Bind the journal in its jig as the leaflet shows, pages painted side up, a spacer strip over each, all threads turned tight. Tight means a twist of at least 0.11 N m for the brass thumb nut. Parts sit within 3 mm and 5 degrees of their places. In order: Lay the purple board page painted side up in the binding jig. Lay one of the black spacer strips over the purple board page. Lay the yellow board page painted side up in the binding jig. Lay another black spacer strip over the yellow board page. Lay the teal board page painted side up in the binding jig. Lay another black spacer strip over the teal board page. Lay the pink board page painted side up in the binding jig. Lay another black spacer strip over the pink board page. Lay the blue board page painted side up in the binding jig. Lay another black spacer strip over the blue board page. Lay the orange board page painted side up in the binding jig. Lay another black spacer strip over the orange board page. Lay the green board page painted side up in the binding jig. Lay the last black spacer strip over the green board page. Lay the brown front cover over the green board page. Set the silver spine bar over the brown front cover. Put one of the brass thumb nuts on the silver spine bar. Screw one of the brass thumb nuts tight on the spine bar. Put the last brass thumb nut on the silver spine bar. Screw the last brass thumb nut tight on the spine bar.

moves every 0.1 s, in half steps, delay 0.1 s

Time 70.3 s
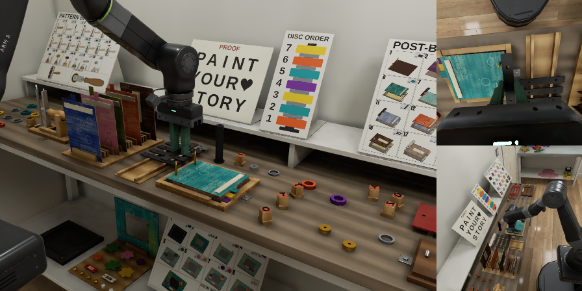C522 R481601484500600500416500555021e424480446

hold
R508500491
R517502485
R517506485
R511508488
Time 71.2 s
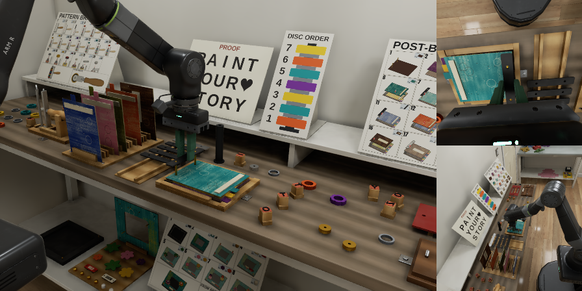C522 R485604482500600500416500555021e427481446

hold
R496508499
R498518500
R498528500
R498532498
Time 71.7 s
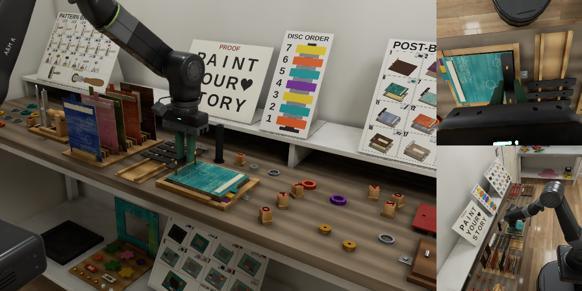C522 R485606482500600500416500555021e428482447

R498526498
R498514500500500500510
R498506500500500500506
hold
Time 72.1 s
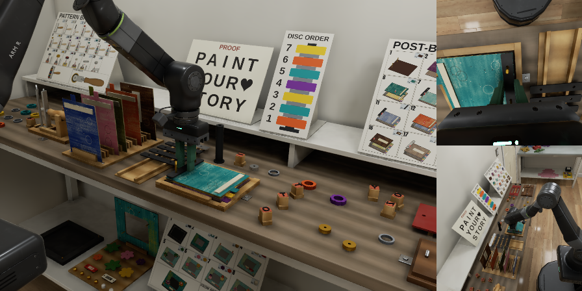C522 R485612482500600500416500555021e430485450

hold
hold
hold
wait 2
R498482500
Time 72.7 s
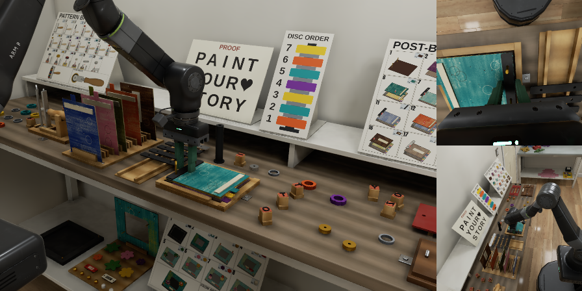C522 R485612482500600500416500555027e430485450

R496464499
R492438500500504502500
R485420503500510508500
R465436509500524520500
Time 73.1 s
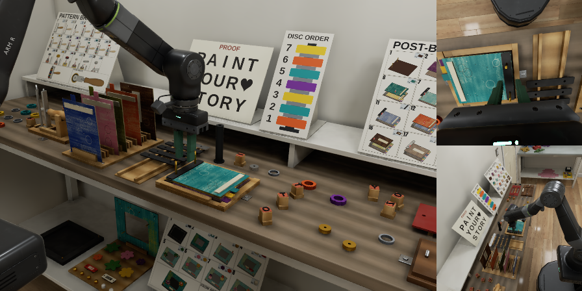C522 R484602482499600500418499557027e427482447

R449462518499538533500
R442474523498544538500
R442474523498546538500
R442474523500546539500
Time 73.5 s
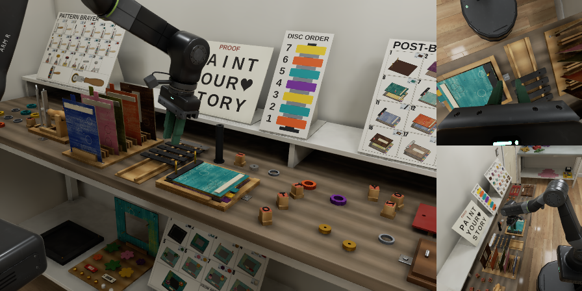C522 R473593486476597503439482577027e425479444

R442474523500546539500
R442474523500546539500
R444474525500546539500
R446474526500546541500
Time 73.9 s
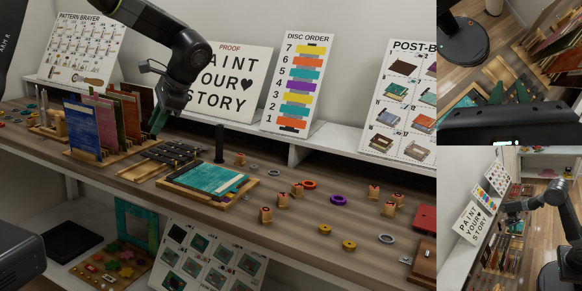C522 R461587492453587516477470592027e426479443

R448478526500546541500
R452484525500546539500
R456490524500546539500
R463498521500546539500
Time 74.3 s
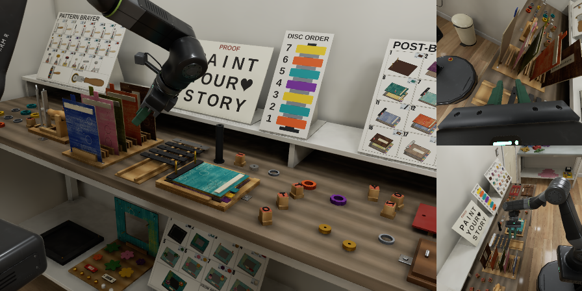C522 R450583497438570535519469593027e427479441

R467506520500546539500
R471510521500546539500
R474510519501546537500
R476510516499540533500
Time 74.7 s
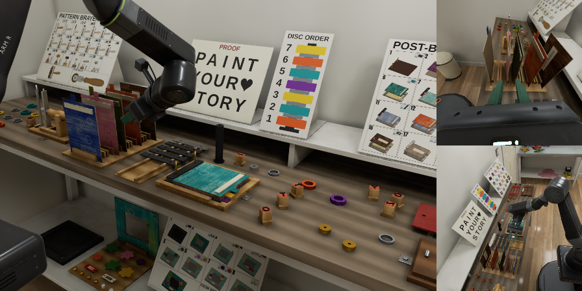C522 R444585502437552558557481580027e430480439

R481508512500534529500
R488506510500524520500
R491504504500516512500
hold
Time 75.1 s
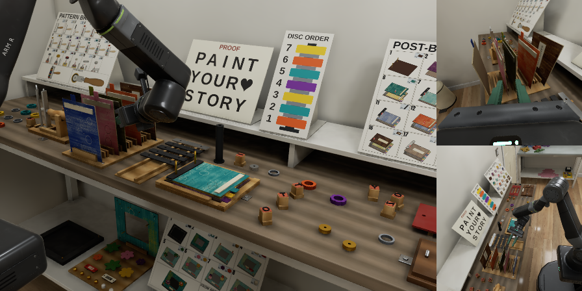C522 R441586505443540571576494565027e433481439

hold
hold
R498498500
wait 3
R491502502504492503493
R484504507505482507500
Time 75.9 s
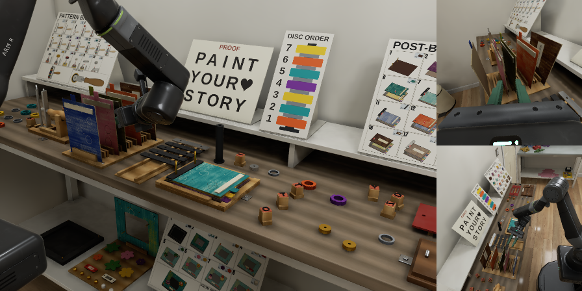C522 R440586505443540572577495563027e433481439

R477510514508470510500
R470514518512462513500
R463514523510468512500
R461512523507478507500
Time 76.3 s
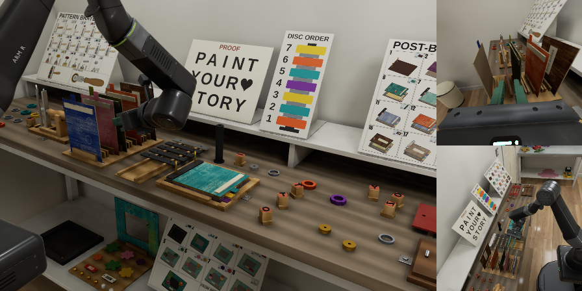C522 R436589508427531561563496578020e438489447

R468508518505488503500
R479506512
R489502506
R496500501500502500480
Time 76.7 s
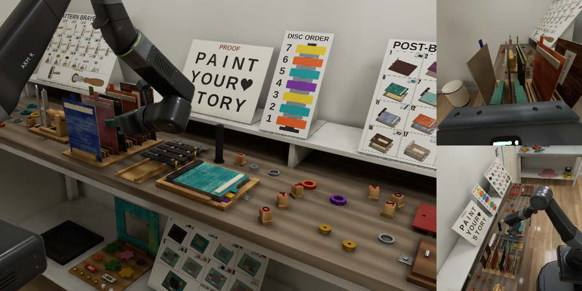C522 R429591513420526553554495584020e439493454

hold
R498498498
hold
hold
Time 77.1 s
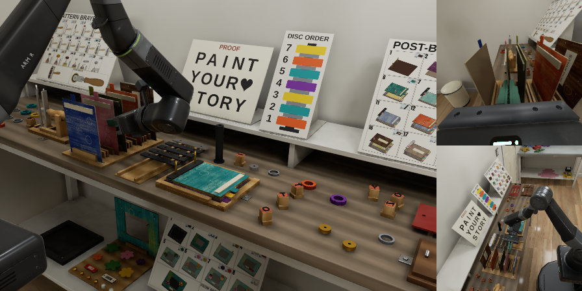C522 R429591513420526554555495584001e439493454

hold
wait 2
R510490492
R524480482
R548470467499502504500
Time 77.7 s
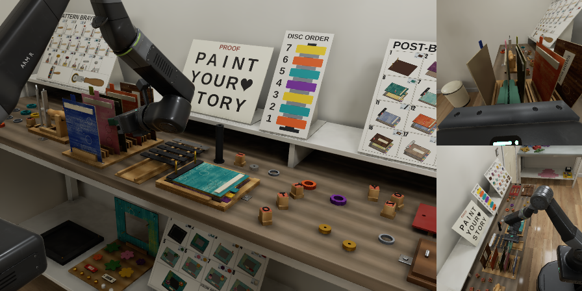C522 R431590512420526554555495583001e439493453

R569464453498504508500
R585460444498506510500
R590460441497508514500
R588466438495516524500
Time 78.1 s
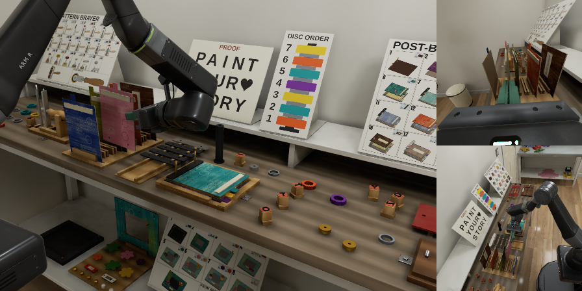C522 R447582501421522557558499581001e444492444

R580474437493522533500
R563482441492528539500
R545492450491532545500
R532498455490532547500
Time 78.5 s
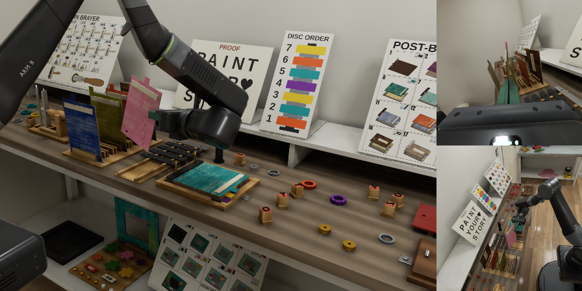C522 R464577488429506570569521569001e454495433

R527502457492532549500
R527504457492534549500
R529506457490534547500
R529504459490534547500
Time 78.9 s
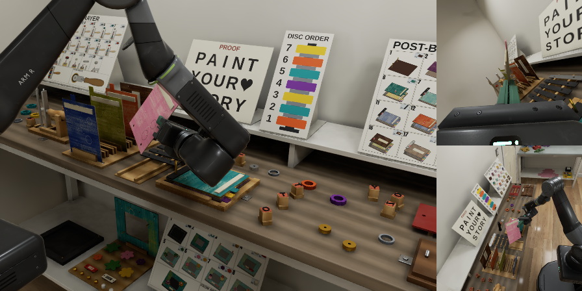C522 R471578479450488586571552548001e461498422

R529506457490532549500
R530508455490532549500
R532510455490534547500
R532510455490534547500
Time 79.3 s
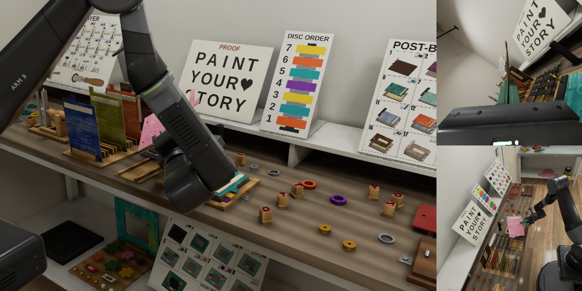C522 R478580469480482596555579526001e464499411

R530510455490532547500
R531514457488532547500
R534522462488534547500
R541540478491532545500
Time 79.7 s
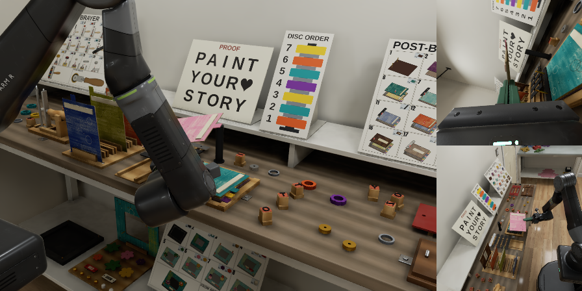C522 R486583459511488599527596508001e463497401

R546558495492526539500
R543564509494518527500
R531558517497512516500
R516542513496506507500
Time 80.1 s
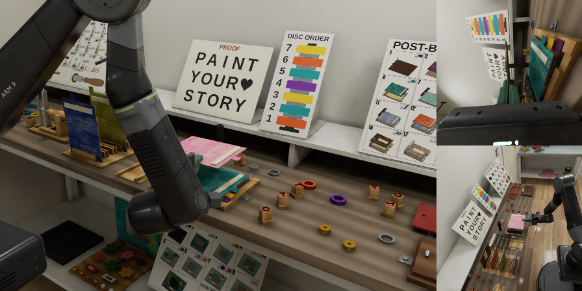C522 R495596459529498596502600501001e467501398

R503526505
R500512500
hold
hold
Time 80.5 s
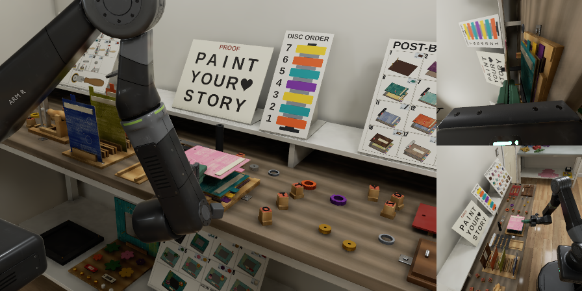C522 R497601460531500595500600500001e471507400

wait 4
R498504500
R498510502500502500500
R498510502
R496508499
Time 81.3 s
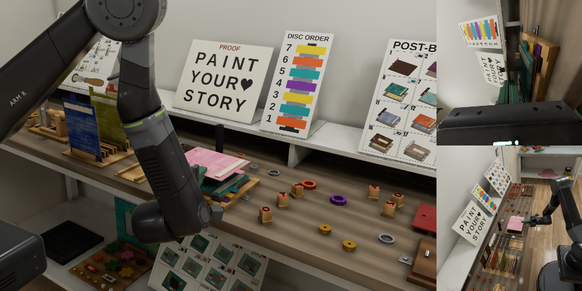C522 R497602460532500595500600500001e471508400

R498504500
hold
hold
hold
R498510500496500501500
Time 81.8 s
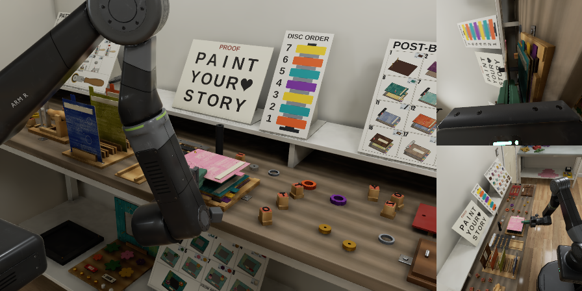C522 R497603460532500595500600500001e472509400

R498520500493500503500
R498522500491500502500
R498522500489500502510
R498516500490500500506
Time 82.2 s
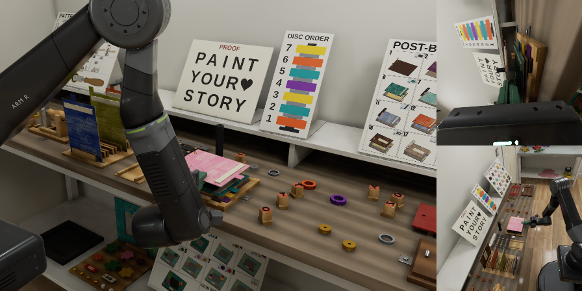C522 R497606460532502595498600498002e473510400

hold
R498506500
hold
hold
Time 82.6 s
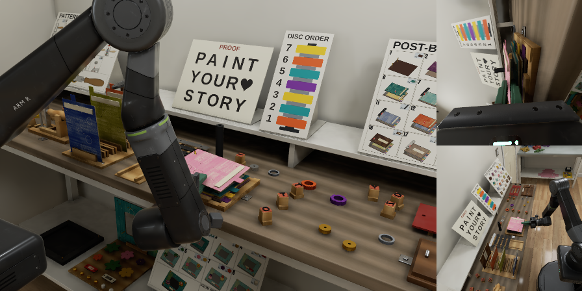C522 R497608460532504595498600496010e474511400

hold
hold
hold
R493498484
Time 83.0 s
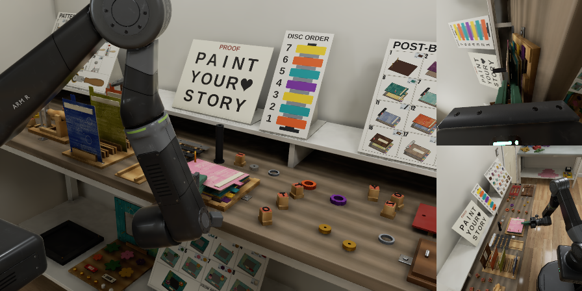C522 R497608460532506595498600494006e473510400

R486496469498498500520
R480482459497494495500
R476464458496488489500
R469436473490474478500
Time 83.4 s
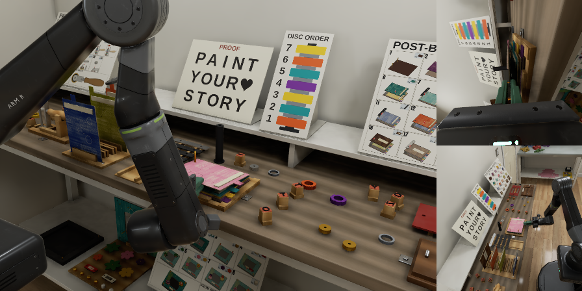C522 R495607454530507595500600493006e471508395

R464416495484462468500
R462424517483456464500
R460448535481454461500
R462472547481454461500
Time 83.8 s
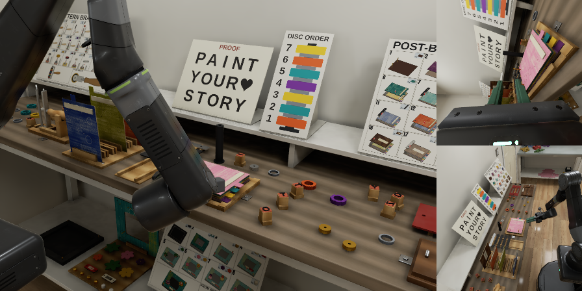C522 R487591452507513599524596486026e459492396

R462488554481454461500
R464494556482454460500
R464494556482454460500
R462496556481454461500
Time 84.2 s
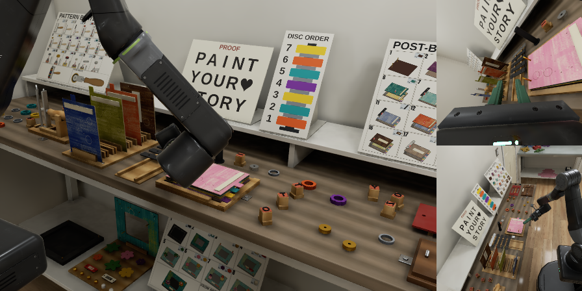C522 R479588463479529593556582487026e450485408

R462498554479454461500
R467496552479454461500
R467496552481454461500
R469496551481454461500
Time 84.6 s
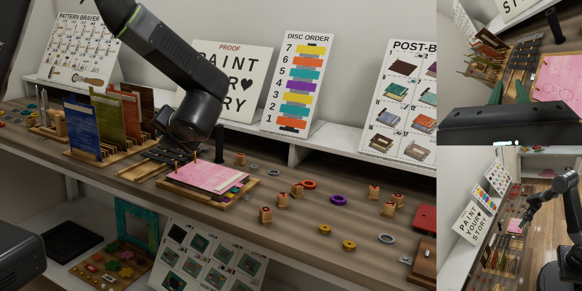C522 R472587475461552576580560501026e441480421

R471496551482454460500
R472498549482454460500
R474502548481456461500
R479510543481456461500
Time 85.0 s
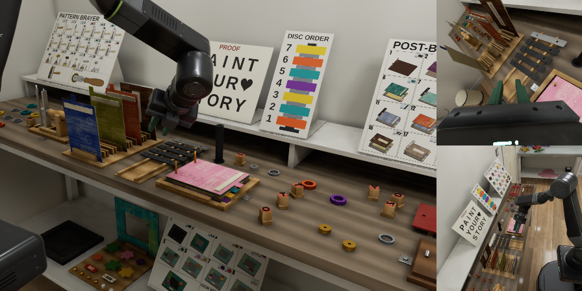C522 R466587487457574552590535525026e430477431

R484518540481454461500
R489528534481454461500
R494536531482456460500
R500546529482456460500
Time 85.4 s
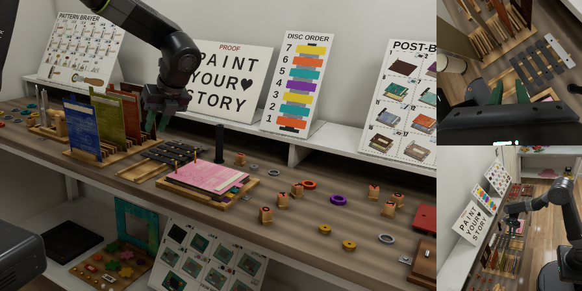C522 R463591496467591526584515553026e422477441

R503552523481456461500
R506550520483460466500
R505542515488466471500
R502528511492478480500
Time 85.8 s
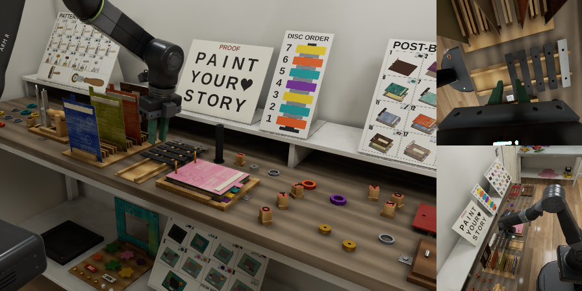C522 R464602502490599506564502577026e418481453

R501516506495488487500
R502508500497494493500
hold
R498498498
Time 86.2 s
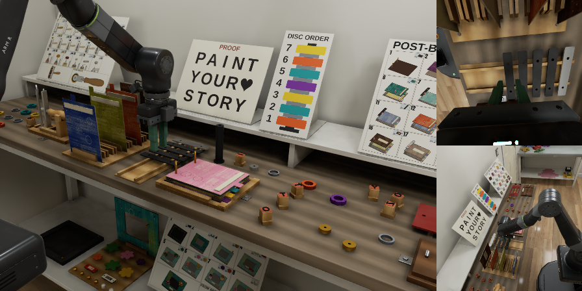C522 R464607504500600500554500584026e417483457

hold
hold
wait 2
R498508498
R498520498
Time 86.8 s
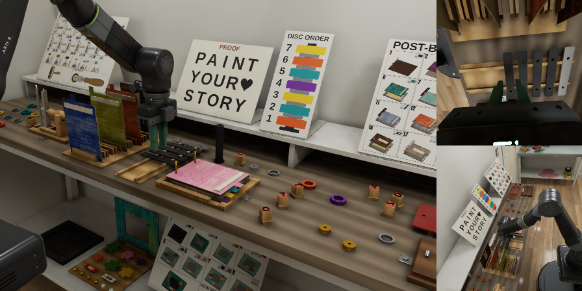C522 R464607504500600500555500584026e416483457

R500532498
R500536500
R498528500
R498516498
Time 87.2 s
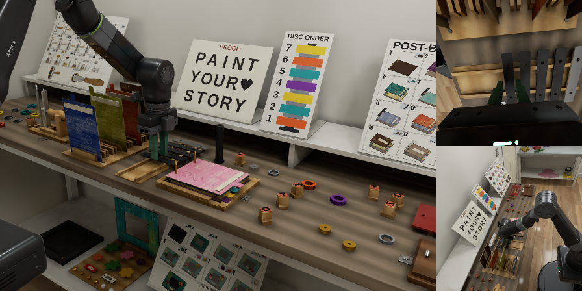C522 R464614504500600500555500584026e419486460

R498506498
R500502498500500500474
hold
R498498500
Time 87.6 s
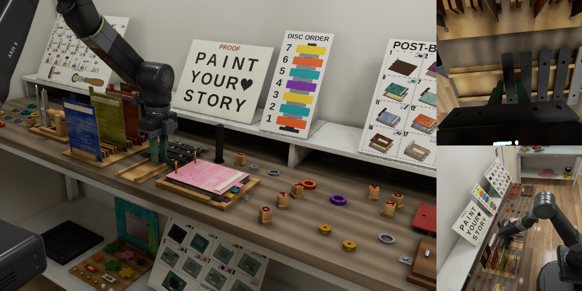C522 R464615503500600500555500584026e419487461

hold
hold
hold
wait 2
R500482498
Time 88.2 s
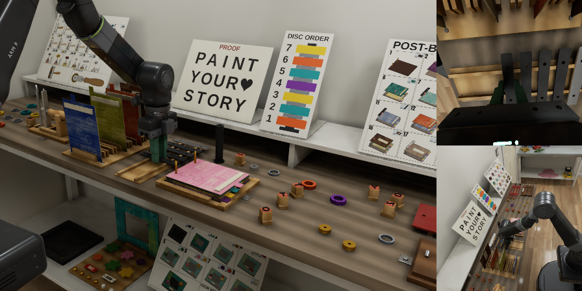C522 R464615504500600500555500584021e419487461

R500466498500496500500
R506454489500480500500
R512448480500464500500
R519454475500450500500
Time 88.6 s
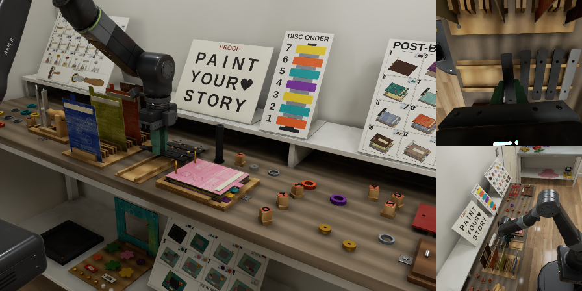C522 R465608502500600500545500589021e418484458

R522462472500442500500
R522468470500440500500
R522472470500440500500
R520480471498440500500
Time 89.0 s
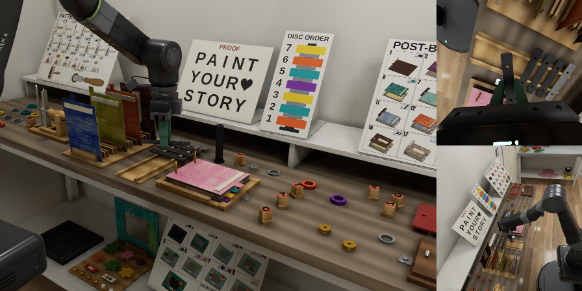C522 R470600496500600501503499600021e418480451

R520486471498440500500
R520496473500440500500
R521504476500440500500
R519510475500440498500
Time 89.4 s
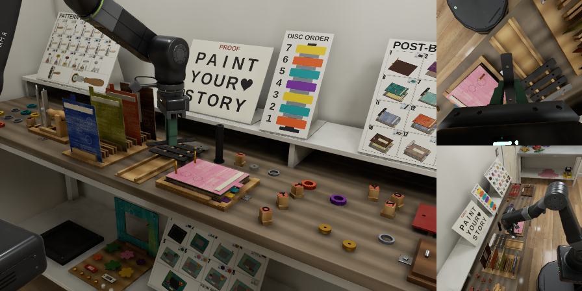C522 R475598490500600500458500591021e419479448

R519512477500442498500
R517512479500446500500
R514510482500454500500
R509506486500468500500
